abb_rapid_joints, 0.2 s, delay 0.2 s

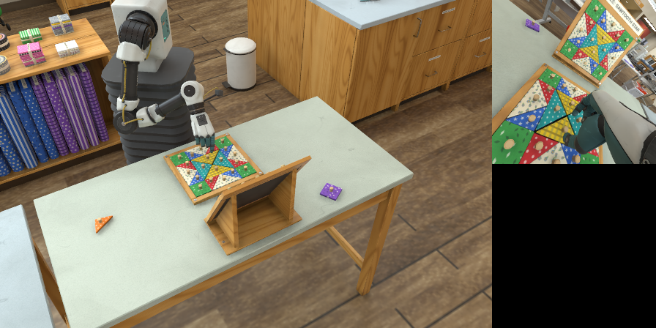R joints -14 22 135 -13 -103 64, 302 -372 79, 0 0 -100, 51 -86 0, 23, tips 15 21 124, 15 73 126, 6 44 69, -10 40 65, -22 39 58. Torso joints 403. Base. Camera 648 -1643 1182, -12 73 -68, 99 14 -2
MoveAbsJ [-14.4,22.5,134.5,-12.7,-103.2,63.9], vmax, fine, tool0;
g_MoveTo 22.8;
Set_thumb [14.6,20.7,124.3];
Set_index [14.6,73.1,125.6];
Set_middle [6.1,43.9,68.6];
Set_ring [-10.1,40.1,64.8];
Set_little [-21.5,39.4,58.3];
Set_torso [403.4];
Set_base [0.0,0.0,0.0];

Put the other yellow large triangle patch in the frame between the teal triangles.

MoveAbsJ [-2.9,18.7,137.5,-8.5,-107.8,43.8], vmax, fine, tool0;
Set_thumb [14.7,20.5,124.5];
Set_index [14.5,72.7,125.6];
Set_middle [6.1,43.8,71.7];
Set_ring [-10.1,40.2,65.4];
Set_little [-21.4,39.4,59.7];
Set_base [-0.1,-0.1,0.0];
